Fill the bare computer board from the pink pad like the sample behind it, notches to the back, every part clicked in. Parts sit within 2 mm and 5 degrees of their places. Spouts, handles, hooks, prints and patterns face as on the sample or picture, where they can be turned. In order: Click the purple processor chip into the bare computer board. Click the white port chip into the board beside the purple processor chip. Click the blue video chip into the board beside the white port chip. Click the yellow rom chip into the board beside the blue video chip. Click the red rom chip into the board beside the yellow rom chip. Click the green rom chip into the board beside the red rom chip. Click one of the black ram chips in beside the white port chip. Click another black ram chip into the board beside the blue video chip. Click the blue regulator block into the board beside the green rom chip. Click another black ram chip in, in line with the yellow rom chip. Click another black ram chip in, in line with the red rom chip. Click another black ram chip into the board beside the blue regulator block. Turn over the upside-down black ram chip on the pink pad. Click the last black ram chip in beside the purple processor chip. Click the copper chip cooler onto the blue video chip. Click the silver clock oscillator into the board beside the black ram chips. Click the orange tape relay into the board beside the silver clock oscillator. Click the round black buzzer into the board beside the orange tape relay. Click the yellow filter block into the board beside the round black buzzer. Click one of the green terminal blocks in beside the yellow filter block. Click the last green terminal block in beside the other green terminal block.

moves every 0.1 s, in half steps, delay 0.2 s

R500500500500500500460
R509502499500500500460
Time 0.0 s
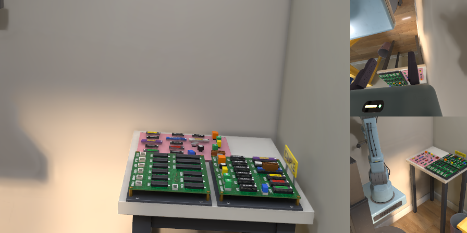C514 R389541604499600500501500600072e364439546

R525506497499502503460
R550512492499502503461
R577520488
R597526486
R612528486500502500500
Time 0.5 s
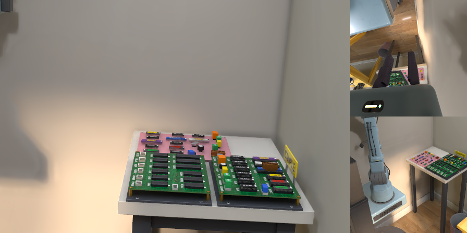C514 R399544602498600499502501600021e368440550

R618530484
R617532482
R620534483
R615534483
R615536483501502497500
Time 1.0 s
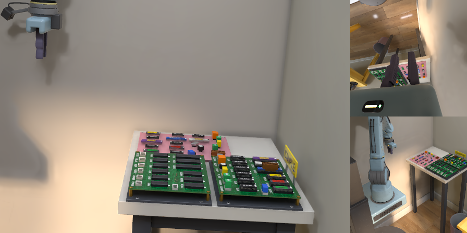C514 R434553598497600500503500600021e387446560

R615538483
R616540485
R616542485
R611542484
R605542486
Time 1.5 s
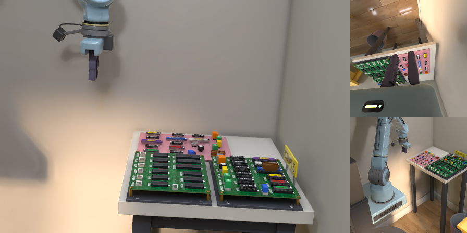C514 R463563595498600500504500600021e410458565

R592540489
R575534492
R554526494
R538518495
R519508499
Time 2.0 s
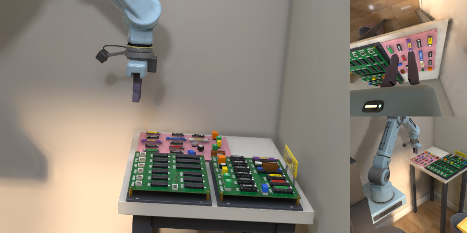C514 R487573592498600500504500600021e428472566

R507504500
hold
hold
R504510502500502500500
R512524504
R519542504
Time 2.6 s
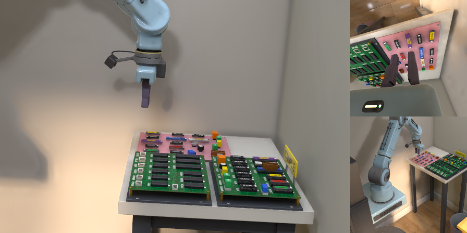C514 R489575592498600500504500600021e430475567

R522554504
R517558503499502498500
R511552502
R506538501
R503526501
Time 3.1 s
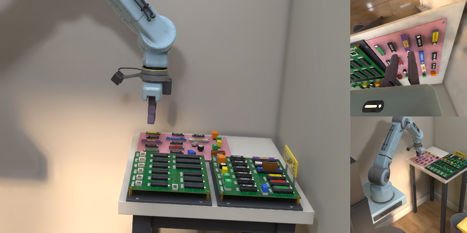C514 R493587593499600500505500600021e437484570

R500512500
hold
hold
R500514500
R500526500
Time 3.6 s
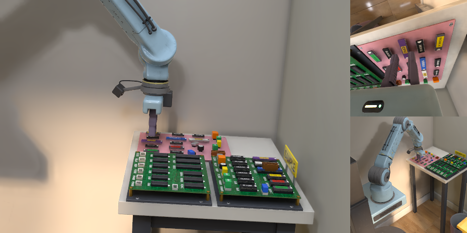C514 R494592593499600500505500600021e438486570

R500526500
R499514498
R500506500
R500504500500498500479
hold
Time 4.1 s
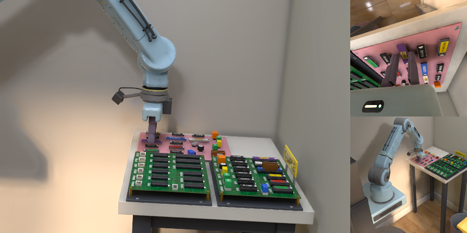C514 R494597593499600500505500600021e440489571

hold
hold
hold
hold
R500482500
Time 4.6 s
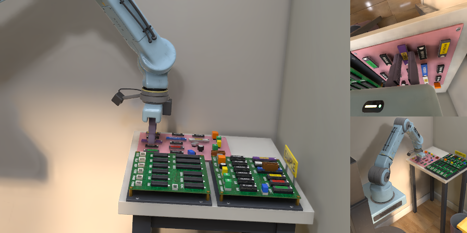C514 R493597593499600500505500600014e440490571

R502464496
R515448473
R532444444
R547454416501498502500
R555474401501496502500
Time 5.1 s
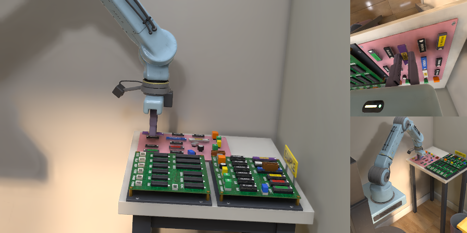C514 R496589589499600500504500600014e438484566

R558490394500496500500
R554502399
R546516419500498500500
R534526440500498500500
R517530469
